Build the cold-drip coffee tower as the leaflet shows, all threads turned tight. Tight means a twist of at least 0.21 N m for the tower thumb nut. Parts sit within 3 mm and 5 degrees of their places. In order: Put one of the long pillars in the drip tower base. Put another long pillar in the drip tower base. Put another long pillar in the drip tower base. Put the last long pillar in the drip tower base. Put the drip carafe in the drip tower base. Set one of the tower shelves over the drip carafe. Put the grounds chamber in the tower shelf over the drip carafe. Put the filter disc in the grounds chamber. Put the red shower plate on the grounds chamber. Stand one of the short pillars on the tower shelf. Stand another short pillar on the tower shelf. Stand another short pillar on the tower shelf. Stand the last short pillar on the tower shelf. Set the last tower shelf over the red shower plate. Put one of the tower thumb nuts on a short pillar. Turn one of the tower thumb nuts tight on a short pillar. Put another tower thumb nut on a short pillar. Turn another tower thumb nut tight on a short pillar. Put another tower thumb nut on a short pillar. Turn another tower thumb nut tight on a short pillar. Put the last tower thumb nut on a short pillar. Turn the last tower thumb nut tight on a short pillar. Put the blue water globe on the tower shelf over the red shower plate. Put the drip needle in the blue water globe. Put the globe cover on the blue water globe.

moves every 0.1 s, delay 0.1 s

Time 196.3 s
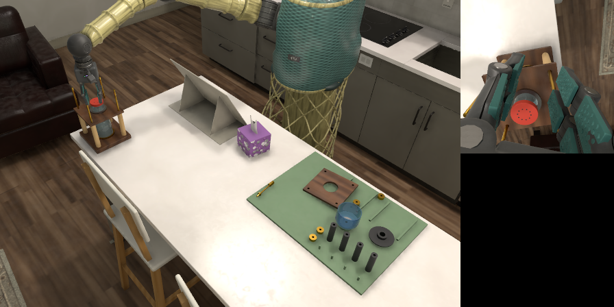C543 R365739585500600500403500474040e433661683

R502499499 B500500562
B500500567
R502499499 B500500572
B500500575
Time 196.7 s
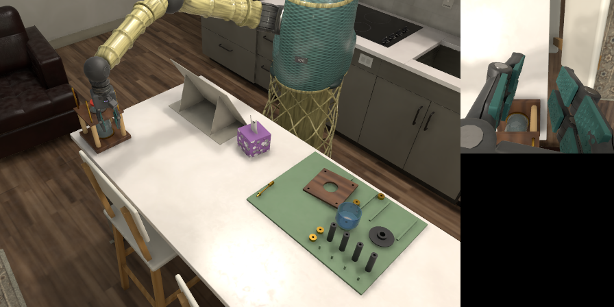C543 R393739542500600501410500457040e442661651

B500500578
B500500580
B500500581
B500500581
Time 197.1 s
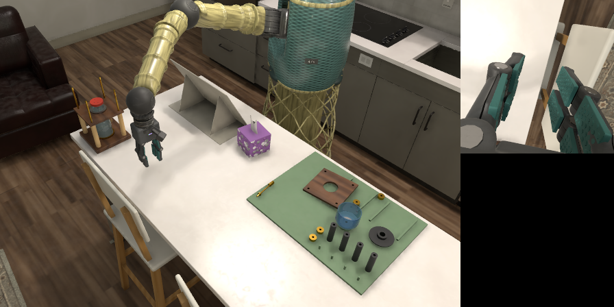C543 R440739497500600501423500436040e461661614

R502499501 B500500581
R502499501 B500500581
B500500579
B500500576
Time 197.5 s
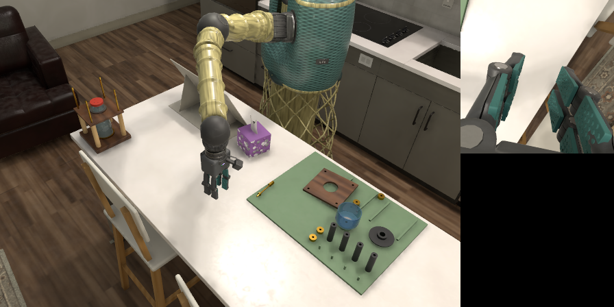C543 R499739463499600500441500419040e490661582

B500500573
B500500569
B500500564
R500498501 B500500559
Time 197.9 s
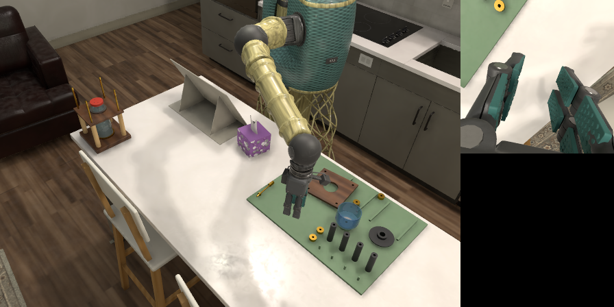C543 R558739446499600500461500408040e523661560

R499498501 B500500553
R499499501 B500500547
B500500540
R499499501 B500500533
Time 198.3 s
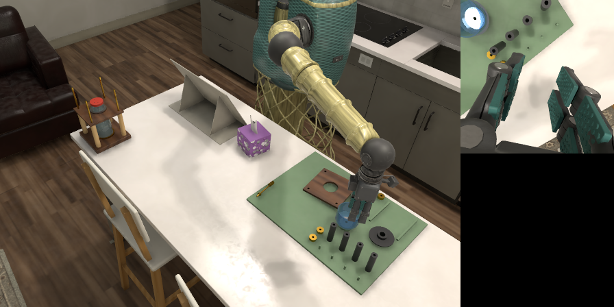C543 R603739442499600500477500403040e549661548

B500500526
R499499501 B500500518
R499499501 B500500510
R497499501
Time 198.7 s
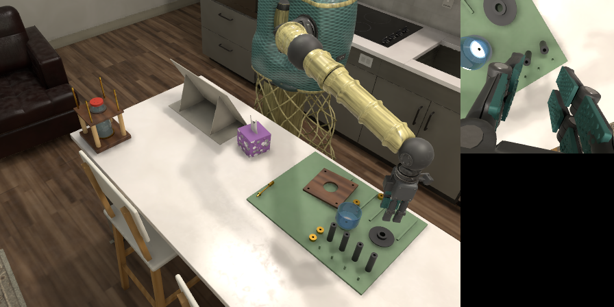C543 R625739443499600500485500401040e563661544

hold
hold
hold
hold
